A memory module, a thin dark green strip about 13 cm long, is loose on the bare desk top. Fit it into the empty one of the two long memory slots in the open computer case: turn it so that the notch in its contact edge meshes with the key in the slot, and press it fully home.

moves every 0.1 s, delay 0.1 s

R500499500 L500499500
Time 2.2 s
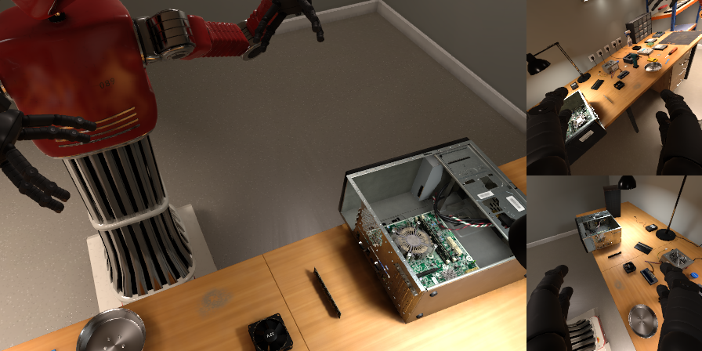C548 R421627373583556500497504400126t518426647i518574647m482574647r482426647e326661364 L514637484489538408409534525126t518574647i518426647m482426647r482574647e487685562

R500502500 L500501500e496499505
R500508500e497507498 L500508500e489499512
R500516500e495514497 L500516500e485503515
R500523499e494520497 L500523500e484509514
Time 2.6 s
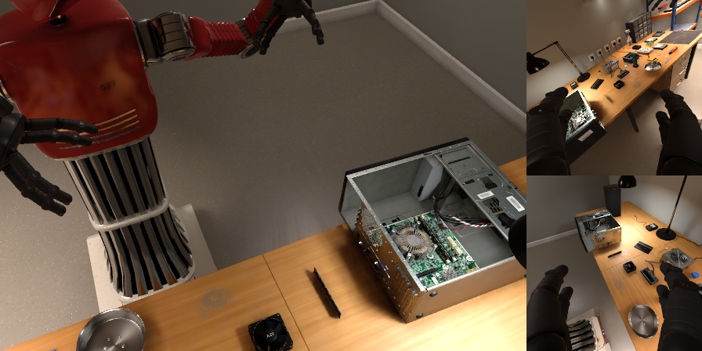C548 R421630373583556500497504400126t518426647i518574647m482574647r482426647e326662364 L514639483489538408409534525126t518574647i518426647m482426647r482574647e485685564

R500527499e495524497 L500525500500500500500e485513510
R500524500e496522497 L500523500e489514506
R499519501e498519496 L500519500e493514504
R500519501e499519495 L499520501e494516503
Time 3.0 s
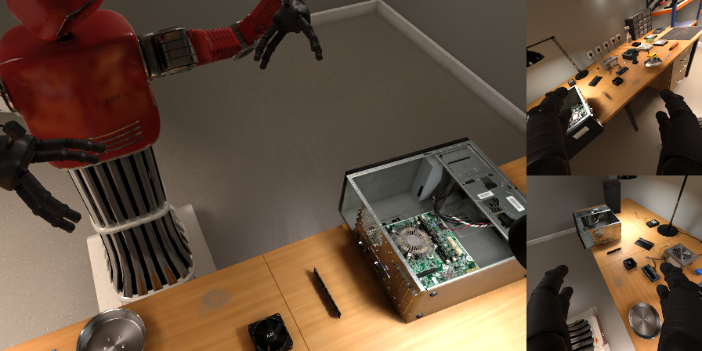C548 R421641372583556500497504400126t518426647i518574647m482574647r482426647e323672363 L514650483489538408409534525126t518574647i518426647m482426647r482574647e479689568

R500520501e499519495 L499521501e493517502
R499518501e499518495 L500519501e494517501
R499511502e500512494 L500512502e498513500
R499503502e500504496 L499504502e499506501
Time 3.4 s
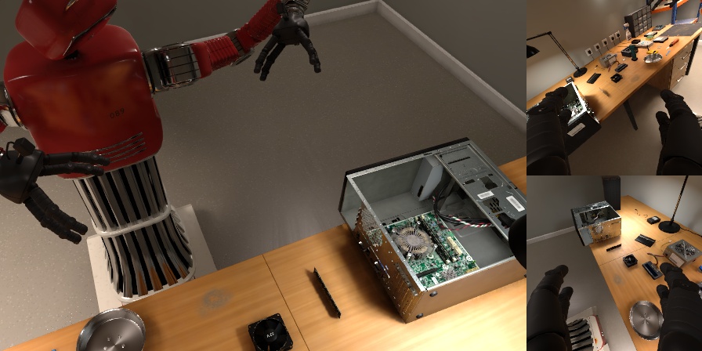C548 R421649373583556500497504400126t518426647i518574647m482574647r482426647e323680360 L514658483489538408409534525126t518574647i518426647m482426647r482574647e476696569

Re499500498
R499497501
hold
hold
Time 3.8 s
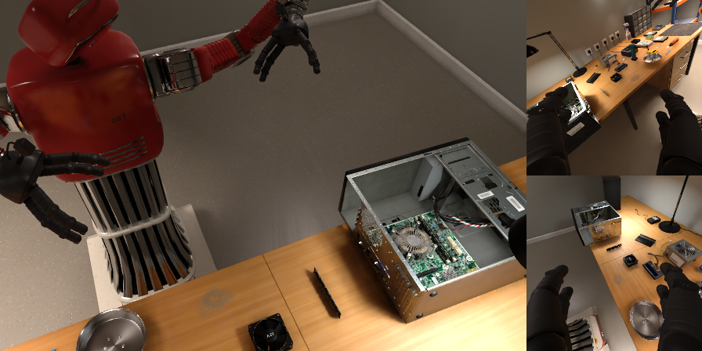C548 R421649373583556500497504400126t518426647i518574647m482574647r482426647e323680359 L514659484489538408409534525126t518574647i518426647m482426647r482574647e477698570

L504511481502496502500t500498500i500502500m500502500r500498500e508509492
L508521462504493504500t500494500i500506500m500506500r500494500e512509491
L510526452505492504500t500491500i500509500m500509500r500491500e511498496
R500500500 L510527452505491504500t500490500i500510500m500510500r500490500e511490499
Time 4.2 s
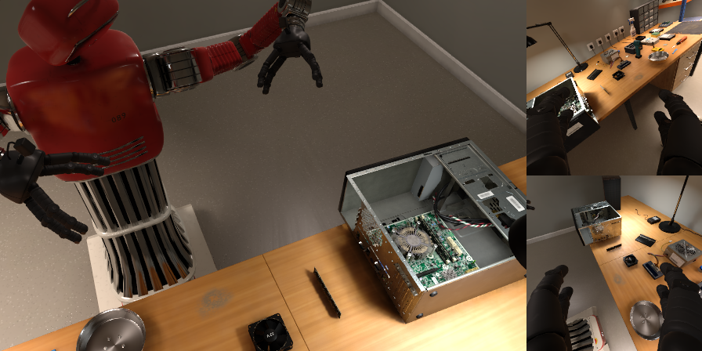C548 R421649373583556500497504400126t518426647i518574647m482574647r482426647e323680359 L517665473493541409407530520123t518570647i518430647m482430647r482570647e479700567

L509526454505491504500t500490500i500510500m500510500r500490500e514486499
L509527453505491505500t500493500i500510500m500510500r500490500e517476500
L510527452505491505500t500494500i500511500m500511500r500489500
L509527453505491504500t500495500i500511500m500511500r500489500
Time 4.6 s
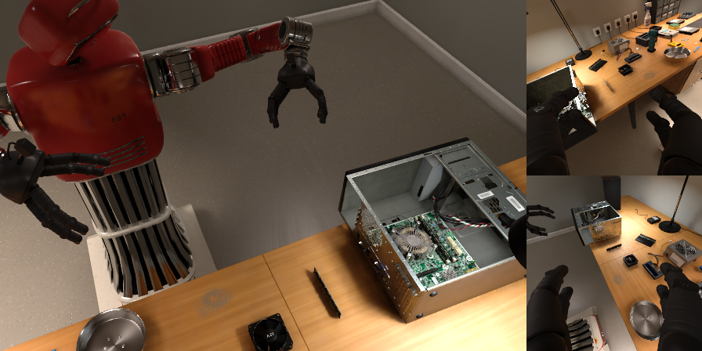C548 R421649373583556500497504400126t518426647i518574647m482574647r482426647e323680359 L521677453501547412403522511099t518558647i518443647m482443647r482557647e486693567

L509527454505491504500t500494500i500511500m500511500r500489500
L510527453505490504500t500493500i500511500m500511500r500489500e538472478
L510527452505490504500t500492500i500512500m500512500r500489500e541475471
L510526452505491504500t500492500i500512500m500512500r500488500e542479463
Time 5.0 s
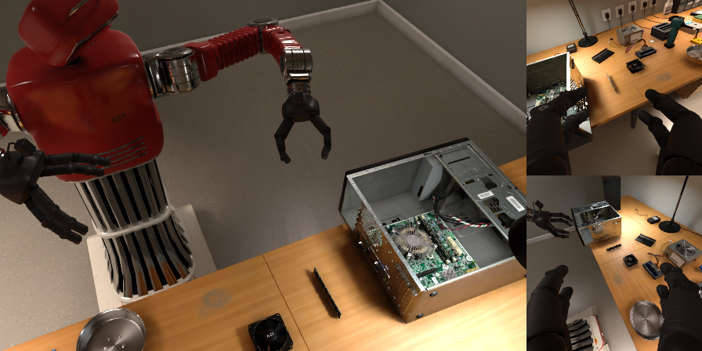C548 R421650373583556500497504400126t518426647i518574647m482574647r482426647e323680359 L525688433509554416401516499078t518551647i518456647m482456647r482544647e500681561

L510526453505491505500t500492500i500512500m500512500r500488500e541481457
L510527453505491505500t500492500i500512500m500512500r500488500
L510527453505491504500t500491500i500512500m500512500r500488500
L510527452505490504500t500490500i500512500m500512500r500488500
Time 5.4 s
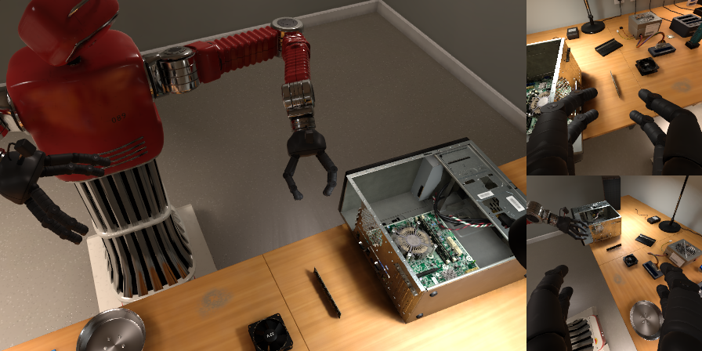C548 R421650373583556500497504400126t518426647i518574647m482574647r482426647e323680359 L529700413515561422401509488054t518541647i518470647m482470647r482531647e517672544

L510526453505490504500t500490500i500506500m500506500r500494500
L510527452505491504500t500489500i500505500m500505500r500495500
L510527452506491504500t500489500
L510526454505491505500t500497499i500506498m500506498r500494498
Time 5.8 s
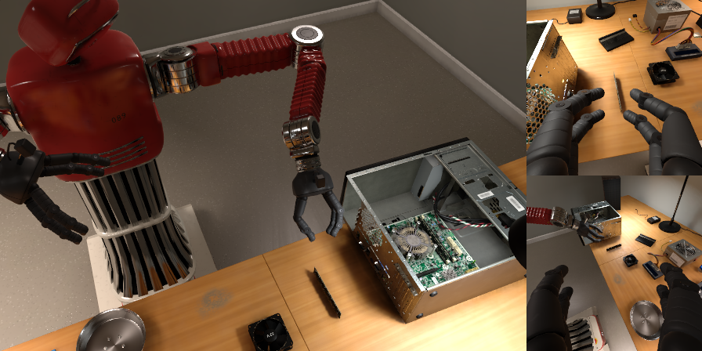C548 R421650373583556500497504400126t518426647i518574647m482574647r482426647e323680359 L534712393520568429403505476033t518528647i518479647m482479647r482522647e529666520

L509524456505491504500t500487495i500520492m500520492r500479492e508493440
L509522460504492503500t500497500i500499500m500499500r500500499e504494447
L507518466503493503500t500495499i500504499m500504499r500496499
L505514476502495503500t500502502i500490504m500490504r500511504
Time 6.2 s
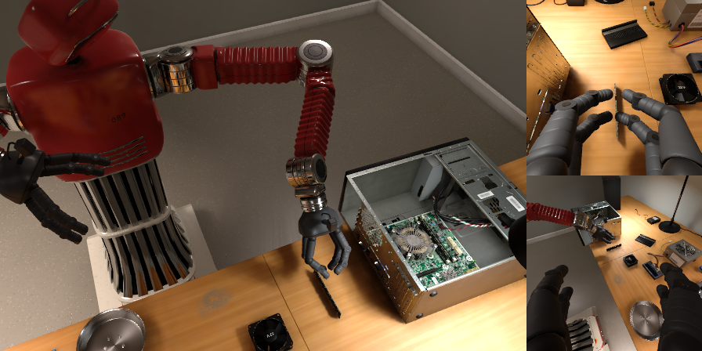C548 R421650373583556500497504400126t518426647i518574647m482574647r482426647e323680359 L538723375524574437406501465014t518519645i518488644m482488644r482512643e532663495

L503505488501497501500t500501501i500494502m500494502
L501500496
hold
hold
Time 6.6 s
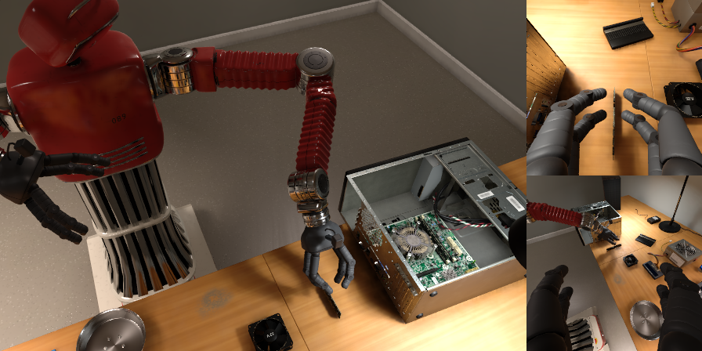C548 R421650373583556500497504400126t518426647i518574647m482574647r482426647e323680359 L539725370525575439408500462023t518520646i518481647m482481647r482519647e532663486

L499499501
hold
hold
hold
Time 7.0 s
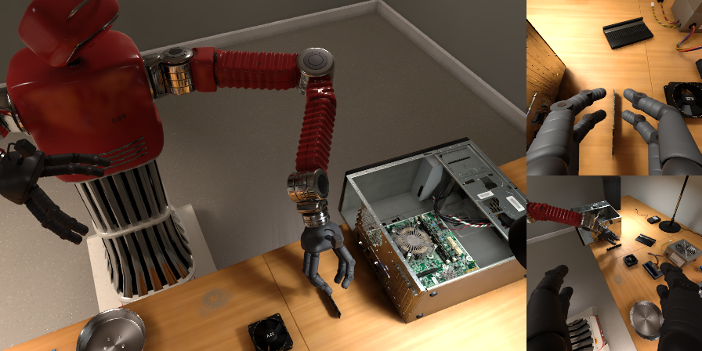C548 R421650373583556500497504400126t518426647i518574647m482574647r482426647e323680359 L539725370525575439408500462023t518520646i518481647m482481647r482520647e532663486

hold
L500498501
L500497502
hold
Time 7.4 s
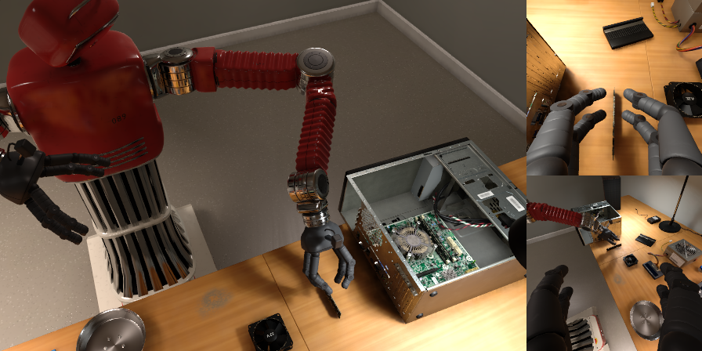C548 R421650373583556500497504400126t518426647i518574647m482574647r482426647e323680359 L539725370525575439408500462023t518520646i518480647m482480647r482520647e532663486

hold
hold
L499507501t500499500i500502500m500502500r500498500
L499516501t500495500i500505500m500505500r500495500
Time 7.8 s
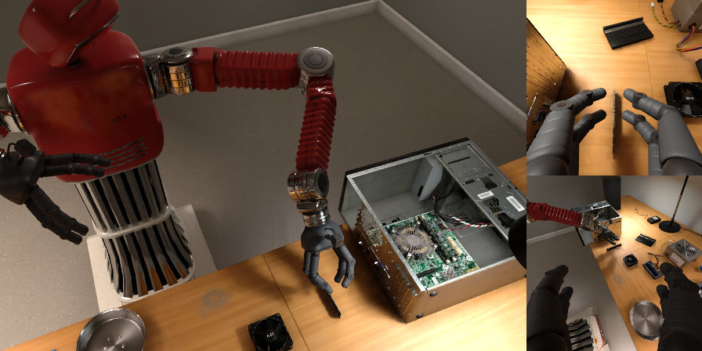C548 R421650373583556500497504400126t518426647i518574647m482574647r482426647e323680359 L539725370525575439408500462023t518520646i518481647m482481647r482520647e532663486

L499519501501499500500
L499516501t500499500i500501500m500501500r500499500
L499513501t500496499i500507498m500507498r500493498
L500509501t500499500i500501500m500501500r500499500
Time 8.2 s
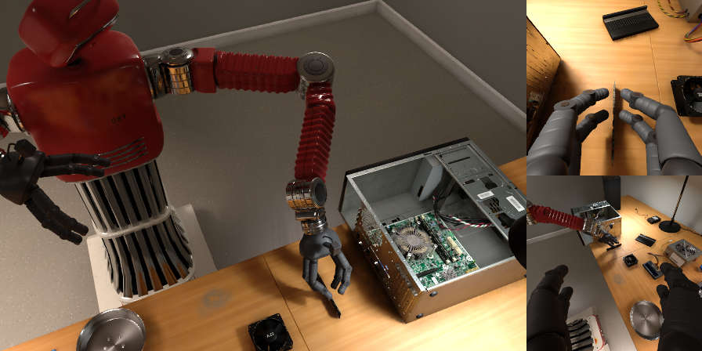C548 R421650373583556500497504400126t518426647i518574647m482574647r482426647e323680359 L538733370526576440408500461016t518516646i518484647m482484647r482516647e532665485

L500505501t500497499i500504499m500504499r500496499
Lt500500501i500498501m500498501r500501501
hold
Li500500501m500500501r500500501
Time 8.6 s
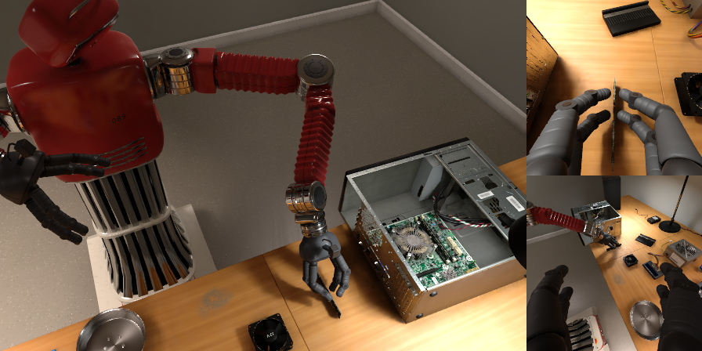C548 R421650373583556500497504400126t518426647i518574647m482574647r482426647e323680359 L538736370526576440408500461011t518514646i518487646m482487646r482513646e532666484

Lt500496500i500504500m500504500r500496500
Lt500494500i500505500m500505500r500495500
Lt500494500i500505500m500505500r500495500
Lt500495500i500505500m500505500r500495500
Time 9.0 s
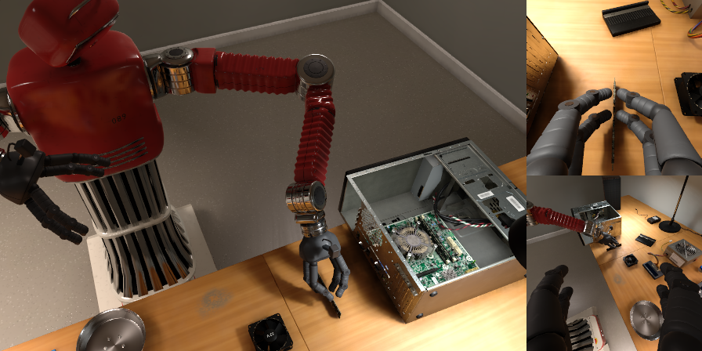C548 R421650373583556500497504400126t518426647i518574647m482574647r482426647e323680359 L538735370526576440408500461004t518510647i518490647m482490647r482510647e532666484

Lt500495500i500505500m500505500r500495500
L500498501t500497499i500503499m500503499r500496499
L500493501t500495497i500508496m500508496r500492496
L499488501i500507496m500507496
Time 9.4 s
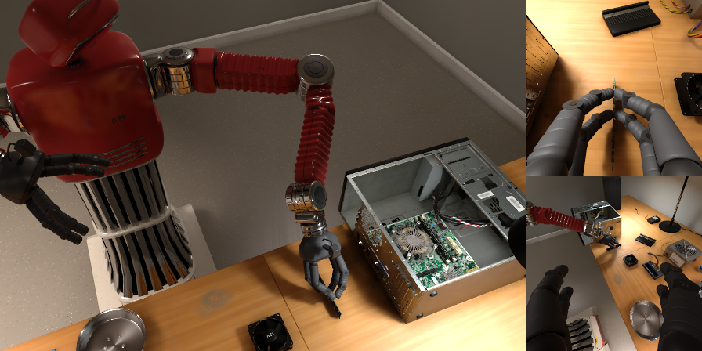C548 R421650373583556500497504400126t518426647i518574647m482574647r482426647e323680359 L538735371526576440408500461000t518506647i518493647m482492647r482507647e532666484

L499489501t500497499i500504498m500504498r500496498
Lm500504498r500496498
hold
hold
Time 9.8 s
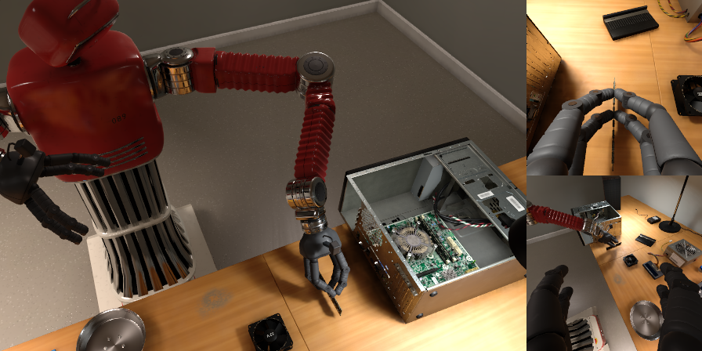C548 R421650373583556500497504400126t518426647i518574647m482574647r482426647e323680359 L538732371526576440408500461000t518506647i518493646m482493646r482507646e532666485

hold
L500476500t500498498e500490503
L501454501499501500500e500484507
L502443502i500503498
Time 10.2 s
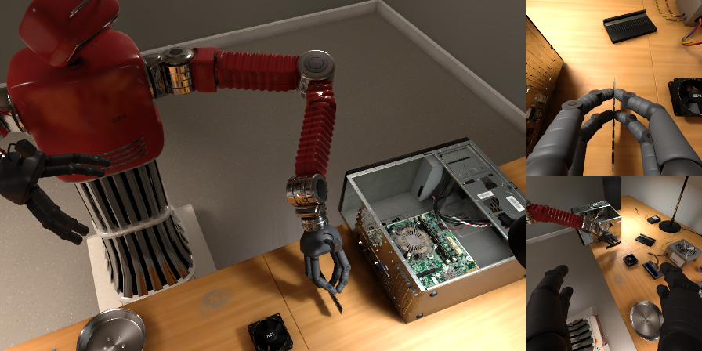C548 R422650373583556500497504400126t518426647i518574647m482574647r482426647e323680359 L539726370526575440408500461000t518506646i518493646m482493646r482507646e532664485

L503446503499501500500t500498499
L504446502498501499500
L505446504498501499500
L513448508498501499500
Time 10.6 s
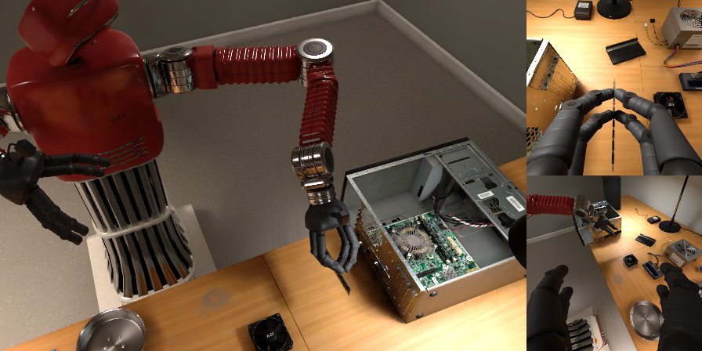C548 R421650373583556500497504400126t518426647i518574647m482574647r482426647e323680359 L540704371525574437407500462000t518506646i518493646m482493646r482507646e532658490

L523454513497501499500
L534466518497502499500e499496520
L541478522497502499500
L546489525498501499500t500497499i500504499
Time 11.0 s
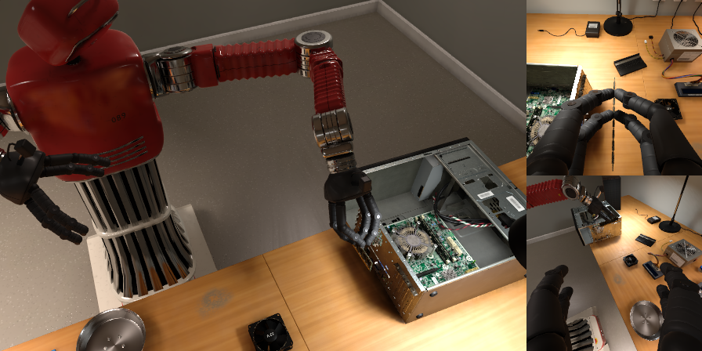C548 R421649373583556500497504400126t518426647i518574647m482574647r482426647e323680359 L551687377525571434406500465000t518506646i518493646m482493646r482507646e532656496

L547498525498501499500
L547501524498501499500
L547503525498501499500
L547507526
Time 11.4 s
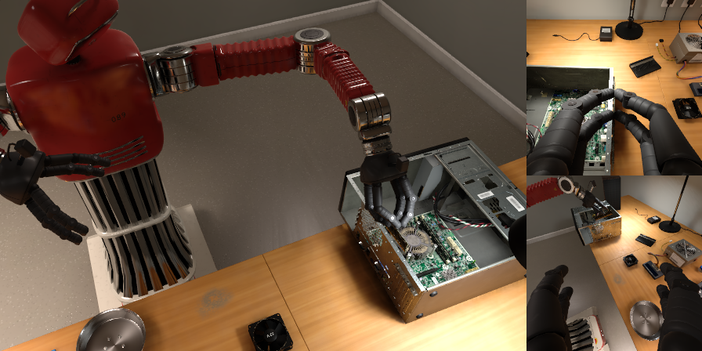C548 R421650373583556500497504400126t518426647i518574647m482574647r482426647e322680360 L571686387524569432406500466000t518506646i518493646m482493646r482507646e532658504

L547511525499501499500
L544517523t500498499
L544521523
L541523522
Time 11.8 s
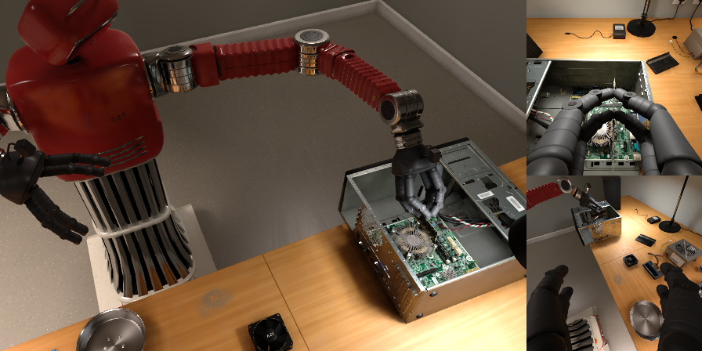C548 R421650373583556500497504400126t518426647i518574647m482574647r482426647e322680360 L590692397524568431405500468000t518506646i518493646m482493646r482507646e531661506

L541526521
L535531517e502504487
L531535513
L523531507
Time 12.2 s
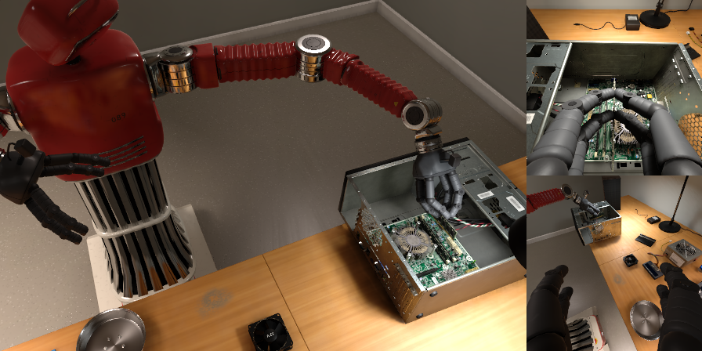C548 R421650373583556500497504400126t518426647i518574647m482574647r482426647e322680360 L607705405524568431405500468000t518506646i518493646m482493646r482507646e532663502

L514526503
L506513502
hold
hold
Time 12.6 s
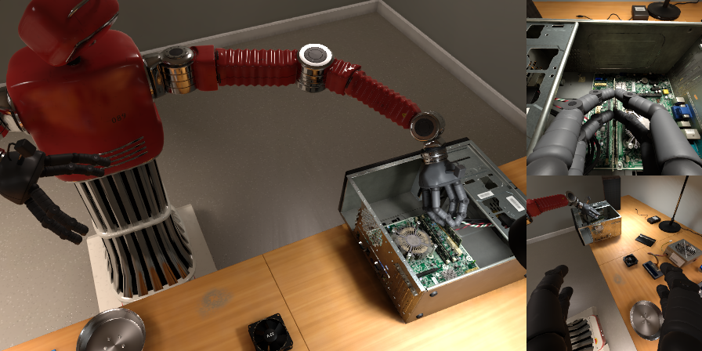C548 R421650373583556500497504400126t518426647i518574647m482574647r482426647e323680359 L612715406524568431405500468000t518506646i518493646m482493646r482507646e532666496

hold
hold
hold
hold
L501509503499499500500
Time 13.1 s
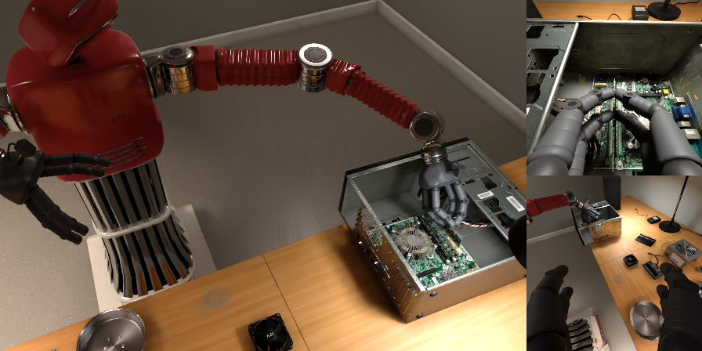C548 R421650373583556500497504400126t518426647i518574647m482574647r482426647e323680359 L612714406524568431405500467000t518506646i518493646m482493646r482507646e532666496

L503519506
L506524506
L506520502
L504516500500499499500
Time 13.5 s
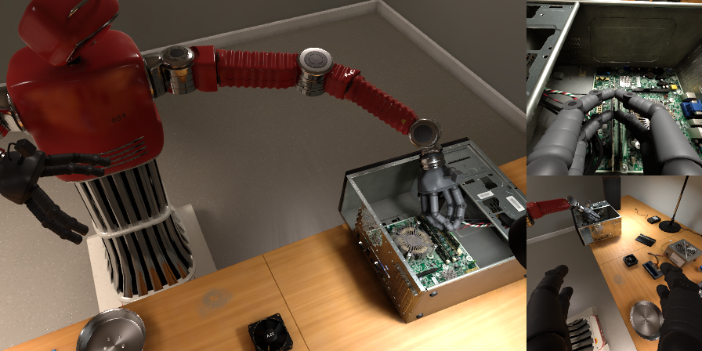C548 R421650373583556500497504400126t518426647i518574647m482574647r482426647e323680359 L614722407524568430406500467000t518506646i518493646m482493646r482507646e532669495

L502512501t500496498i500506497m500507497r500493497
L501508502t500491496i500512494m500513494r500487494
L501504502t500489495i500515492m500516492r500484492
L499501500i500515493
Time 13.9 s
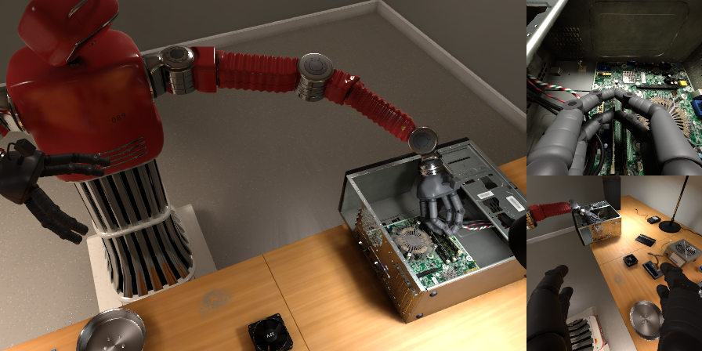C548 R421650373583556500497504400126t518426647i518574647m482574647r482426647e323680359 L615727407526567431406501466000t518505646i518494646m482494646r482506646e532672493

L497500500
L499500501
L502500502
L501500500
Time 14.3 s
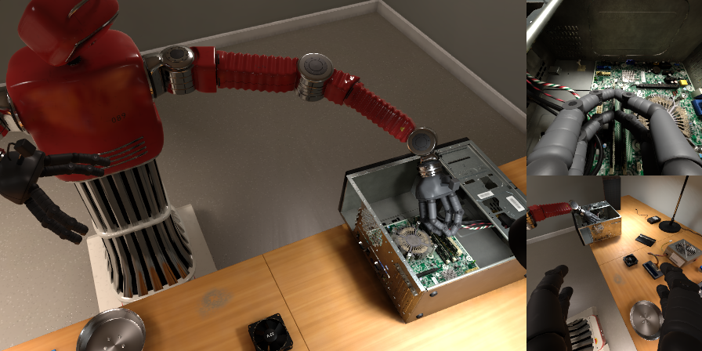C548 R421650373583556500497504400126t518426647i518574647m482574647r482426647e323680359 L615728407526567431406501466000t518505646i518494646m482494646r482506646e532672493

L498500499
L499499500
L501499502
L500500501
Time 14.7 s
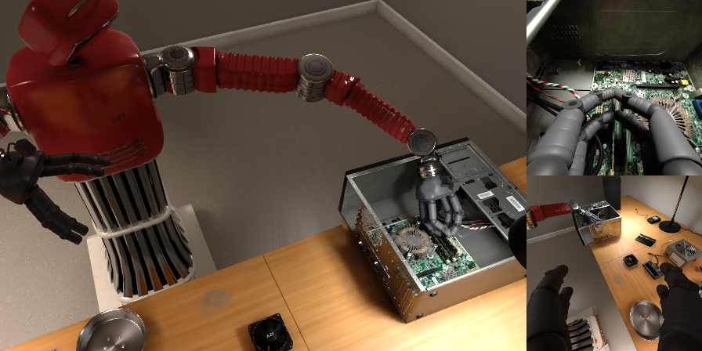C548 R421650373583556500497504400126t518426647i518574647m482574647r482426647e323680359 L615728407526567431406501466000t518505646i518494646m482494646r482506646e532672493

L498500500
hold
L500500501
L501501501501500501500
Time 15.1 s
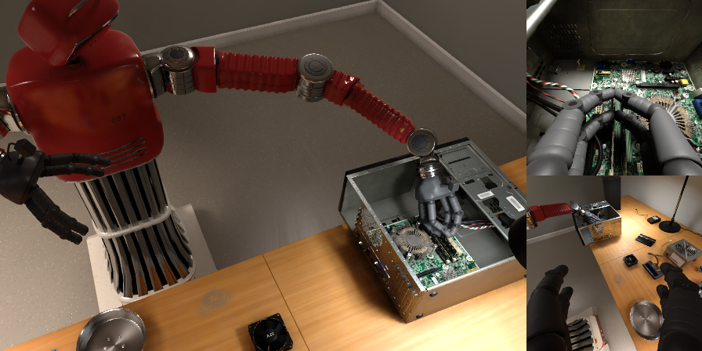C548 R421650373583556500497504400126t518426647i518574647m482574647r482426647e323680359 L614729407526567431406501466000t518505646i518494646m482494646r482506646e532672493

L501502500
L500500500501500501500
hold
hold
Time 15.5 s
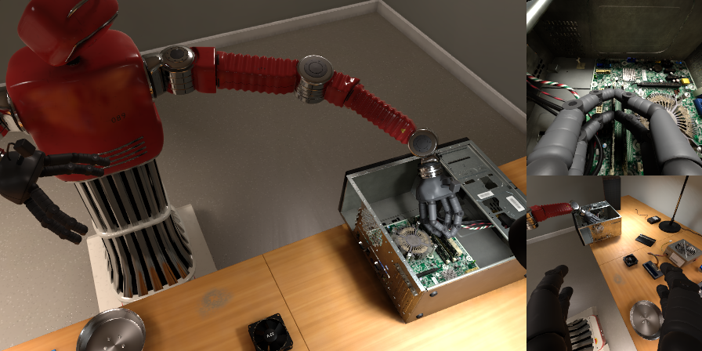C548 R421650373583556500497504400126t518426647i518574647m482574647r482426647e323680359 L615729407525569432406500466000t518505646i518494646m482494646r482506646e532672492

hold
L500500501
L499501502501500500500
L499501503
L499501504501501501500
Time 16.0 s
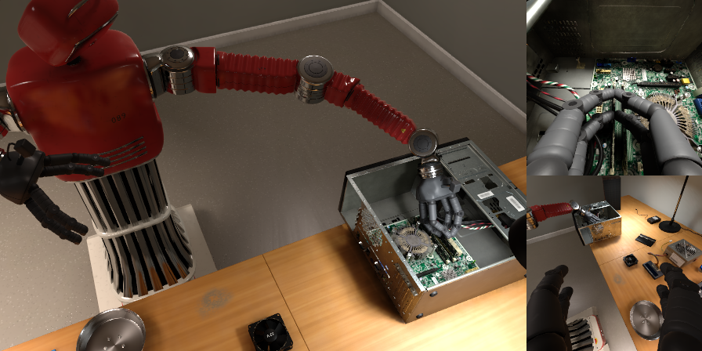C548 R421650373583556500497504400126t518426647i518574647m482574647r482426647e323680359 L615729407525569432406500466000t518505646i518494646m482494646r482506646e532672491

L498501505501501501500
L498501505
L498501506
L499501507
